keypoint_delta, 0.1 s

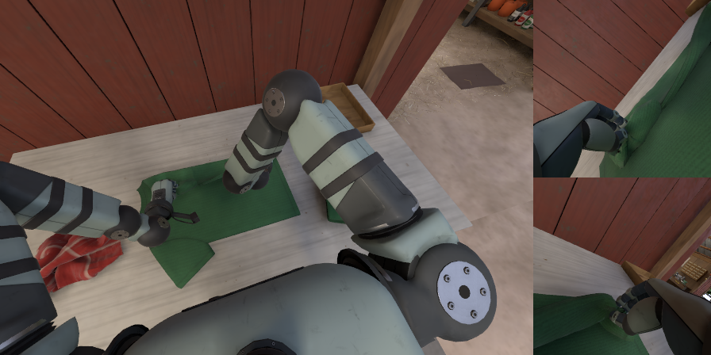R -17 585 421, -12 91 39, 45 -30 84, 0, tips 14 34 103, 18 48 105, 3 46 105, -11 42 102. L -292 582 284, -12 90 41, 26 43 -87, 0, tips 11 -47 99, 20 -46 105, 2 -47 105, -10 -42 102. Base. Head -18 60. Camera 1415, 0 87 50, 100 0 0

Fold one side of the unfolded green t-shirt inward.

R500500500495503491504497508t499491501i499507500m500508500r500509500 L500500500501502495499498505t501519505i499495500m500495500r500493500 E499500
